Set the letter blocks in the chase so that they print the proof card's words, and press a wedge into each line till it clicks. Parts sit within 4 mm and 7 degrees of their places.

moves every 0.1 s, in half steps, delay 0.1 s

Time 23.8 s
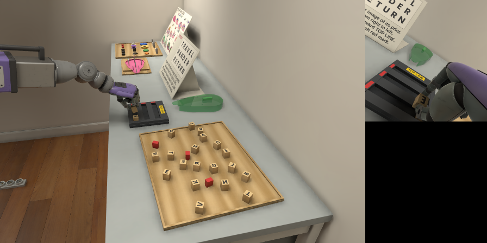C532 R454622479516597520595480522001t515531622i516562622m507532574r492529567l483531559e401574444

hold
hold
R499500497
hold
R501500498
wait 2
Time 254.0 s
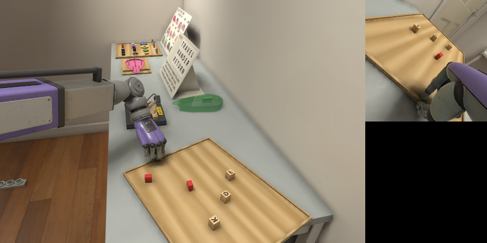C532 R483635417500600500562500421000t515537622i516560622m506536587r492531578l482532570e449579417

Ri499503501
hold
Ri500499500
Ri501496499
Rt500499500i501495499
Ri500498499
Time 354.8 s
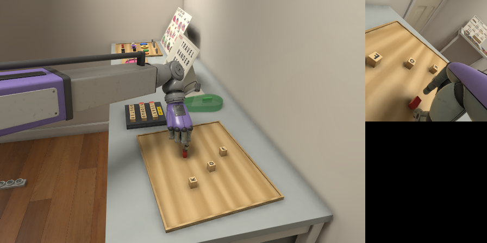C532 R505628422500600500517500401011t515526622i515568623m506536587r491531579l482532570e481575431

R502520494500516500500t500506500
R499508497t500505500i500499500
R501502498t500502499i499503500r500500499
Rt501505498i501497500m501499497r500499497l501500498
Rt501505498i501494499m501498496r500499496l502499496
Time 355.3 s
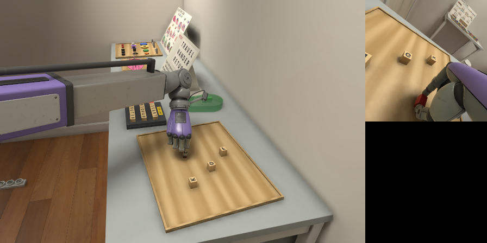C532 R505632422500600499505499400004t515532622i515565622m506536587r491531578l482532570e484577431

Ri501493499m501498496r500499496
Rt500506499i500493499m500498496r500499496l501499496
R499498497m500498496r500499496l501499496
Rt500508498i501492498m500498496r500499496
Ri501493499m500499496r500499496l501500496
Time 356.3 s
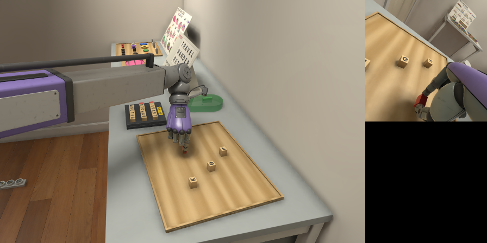C532 R504626423500600499507499400000t515532622i516563622m507532576r492529569l483531560e482572432

R438458582494446498500i501494499m500501498r500500497
R431474591492442497500
R428484594492440497500
R428488594495438496500
R427490596495438496500
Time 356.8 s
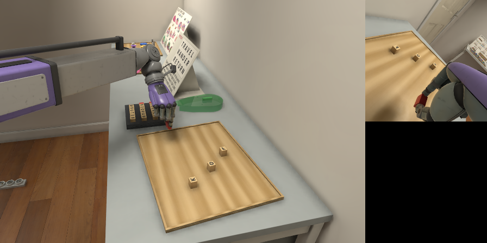C532 R487616446504600494556493418001t515532622i516563622m507533573r492529566l483531558e451565449

R428494594496438494500
R428498594498438495500
R428500594498440495500
R428502594498440493500
R429506592500438494500
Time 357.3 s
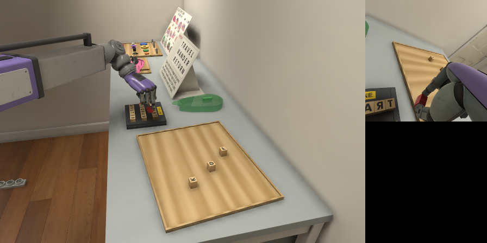C532 R470615469511599493588487455001t515532622i516563622m507533573r492529566l483531558e430566458

R427510591502438494500
R432512589502440494500
R436516584502444494500
R447522569502452494500
R464526545503466497500
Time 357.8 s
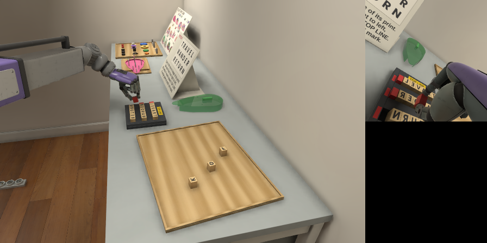C532 R450619495520598500597480511001t515532622i516563622m507533573r492529566l483531558e408572463

R480522523504480499500
R493512508504490499500t502508498m500500499r500501498
R500502500
hold
hold
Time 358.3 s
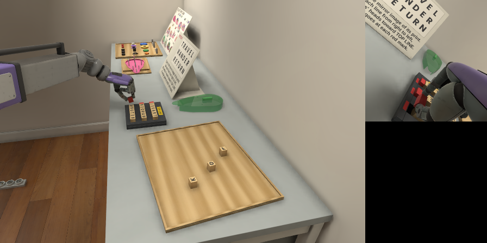C532 R447623500521598504595478524001t515532622i516563622m507533573r492529566l483531558e406575463

hold
hold
R503498499
hold
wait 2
R499502496500502500500
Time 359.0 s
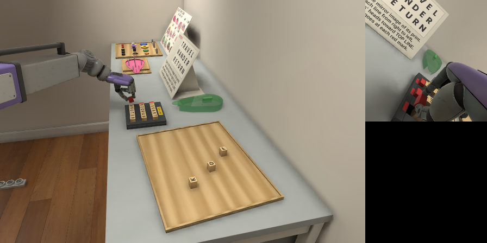C532 R447623500521598505595479523001t515532622i516563622m507533572r492530566l483531558e407575463

R499506496
R499508497498502499500
R499510497498504499500
R499510497
R499510497500504500500
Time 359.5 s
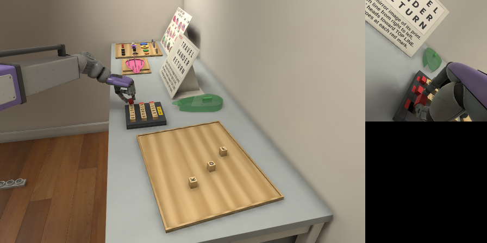C532 R447626500521598503595478521001t515532622i516563622m507533572r492530566l483531558e406577464

R499508497
R499508497
R499508497
R499506497
R497502497
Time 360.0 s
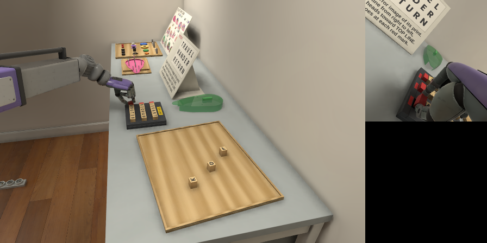C532 R446628499521598503596478520001t515532622i516563622m507533572r492530566l483531558e406580464

R495500496
R499502497499500508500
R504504499495498520500
R510504501493500525500
R510504501495500526500
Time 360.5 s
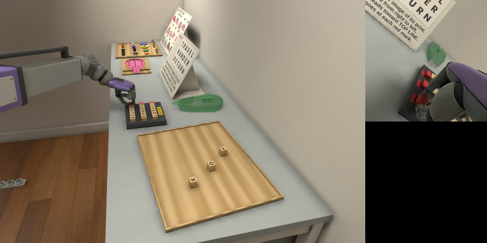C532 R446629499513599501597487521001t516533622i516563622m507533572r492530566l483531558e408578465

R506504500498500518500
R505504498
R501500498499500502500
hold
hold
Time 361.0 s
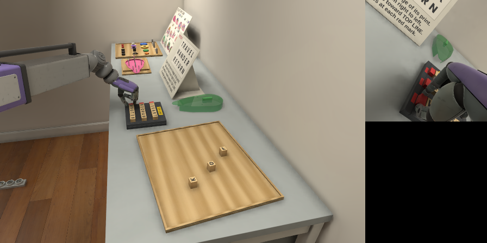C532 R447631500502600499598498521001t516532622i516563622m507533572r492530566l483531558e414576466

Rt500507498
Rt500503499i500497499r500500499
Rt500499500i500501500r500500499
Rr499500500
Rt500499500i500501500r499500500
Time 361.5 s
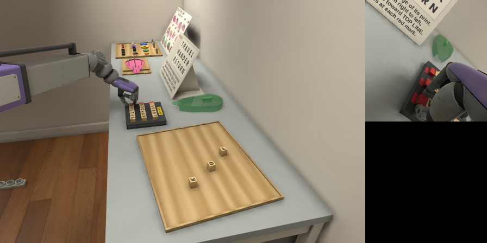C532 R447631500502600499598498521003t515531622i516564623m507533572r492530566l483531558e414576466

Ri500501500r500500499
Rt500498500i499502500r500500499
Rt500494500i499505501m500500502r500500502l500500502
Rm500501507r500501504l500500506
Rt500497499i500502500m500502506r499501506l500500505
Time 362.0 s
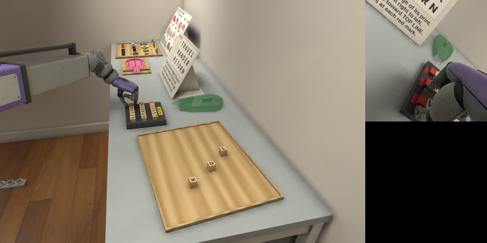C532 R447631500502600499598498521010t515527622i515569623m507533575r492530568l482531560e414576466

Rm499502509r499502505l500500506
R497482497499500502500m499502507r499501503l500502507
R493460496500498506500r500501503
R482464492501498511500m500501503r500500502l500502505
R470488490499498515500m500501502r500500502l500501502
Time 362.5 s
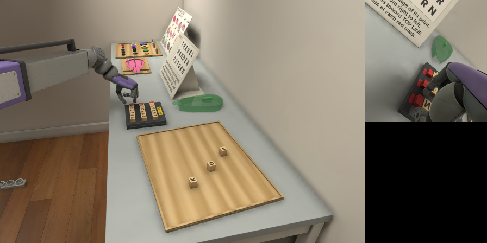C532 R445626499498600499598502522011t515526622i515569623m506536585r491532575l482532568e414571465

R472504490500498513500m500501502l500501502
Rr500500502
Rm500500501l501500501
R501498498l501500501
hold
hold
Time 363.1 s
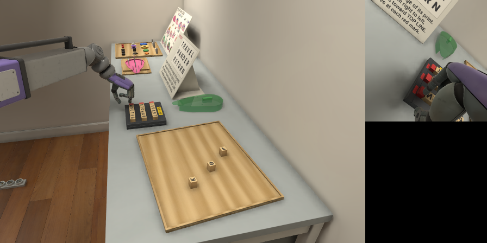C532 R441626498493600498597507523011t515526621i515569623m506536587r491532578l482532571e413570464

R498502499
R498504499
R499506497
R499508497
R499508497
R499510497i500501500
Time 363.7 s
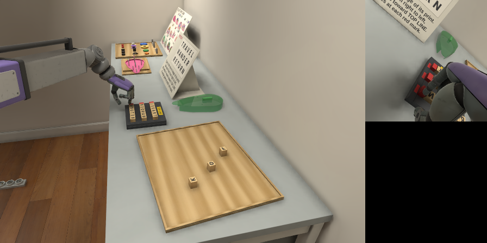C532 R441628498493600499597507523011t515526621i515568623m506536587r491532578l482532571e413572465

R501512498
R501514496i500503501
R499514496i499503501
R499514497i499504501
hold
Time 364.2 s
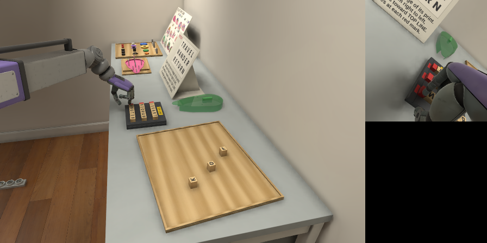C532 R441628498494600499597506523011t515526621i515568623m506536587r491532578l482532571e413572464

hold
R501502496i500504500
R501486496t500496500i500508500
R501466496t500493501i500512500
R501450496t500490501i500511500
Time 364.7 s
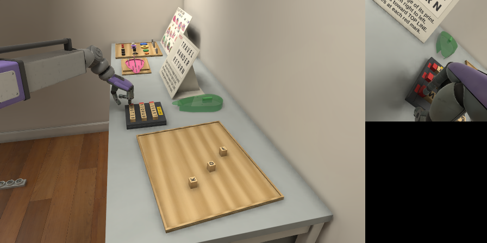C532 R441626498493600498597507523015t515524622i515573623m506536587r491532578l482532571e413569464

R503446492t500492500i500506499
R505448485i500501500
R514450458
R524450430
R531452409499500502500
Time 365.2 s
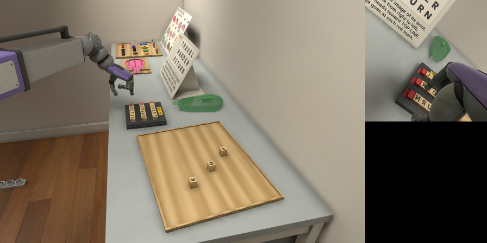C532 R443614493493600498597507523028t515516622i515580623m506536587r491532578l482532571e415558456

R534456402
R532462405
R530464413
R523472432
R517480451497500501500
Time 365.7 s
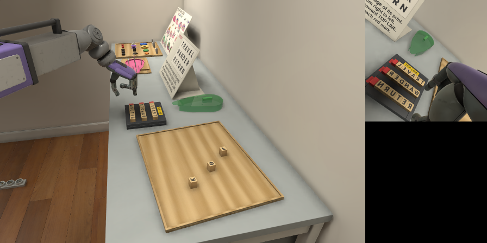C532 R451603469492600499597508523028t515515622i515580623m506536587r491532578l482532571e421550435

R511490474
hold
hold
hold
hold
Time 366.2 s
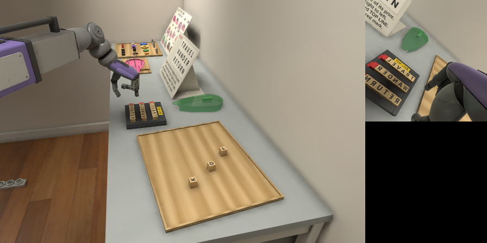C532 R453602465492600498597509523028t515515622i515580623m506536587r491532578l482532571e423549432

hold
hold
hold
hold
hold
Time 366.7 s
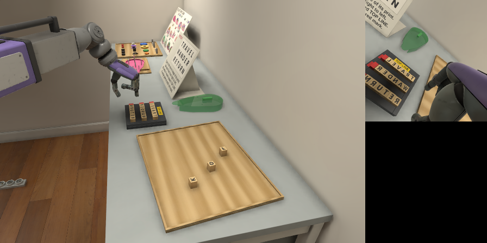C532 R453602465492600497597509523028t515515622i515580623m506536587r491532578l482532571e423549433

hold
hold
hold
hold
hold
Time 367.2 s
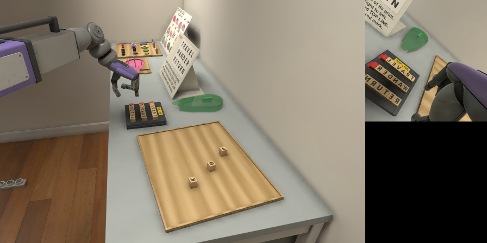C532 R453602465492600497597509523028t515515622i515580623m506536587r491532578l482532571e423549433

done
